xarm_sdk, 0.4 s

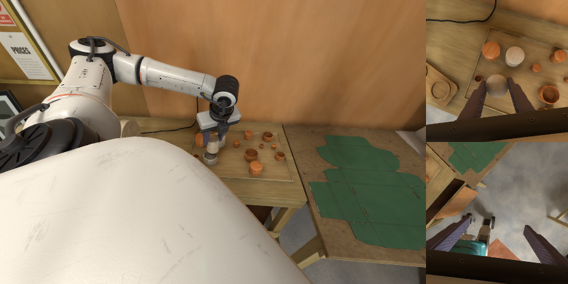R 389 -206 1277, 0 0 -100, 0 -100 0, 128. L 374 466 912, 7 35 -94, 98 -18 1, 48. Base. Head 57 44. Camera 115 69 1356, 40 60 -69, 84 -55 0
right.set_servo_cartesian([389.0, -205.7, 1276.9, -179.9, 0.0, -0.1])
right.set_gripper_position(850)
left.set_servo_cartesian([373.9, 465.9, 912.1, 179.5, -20.7, 79.6])
left.set_gripper_position(321)
base.move(0.0, 0.0, 0.0)
head.move(56.7, 44.0)

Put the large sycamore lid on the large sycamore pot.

right.set_servo_cartesian([389.5, -206.1, 1276.3, -180.0, 0.0, -0.1])
left.set_servo_cartesian([365.3, 471.8, 902.5, 179.8, -20.9, 79.6])
left.set_gripper_position(251)
base.move(0.1, 0.0, 0.0)
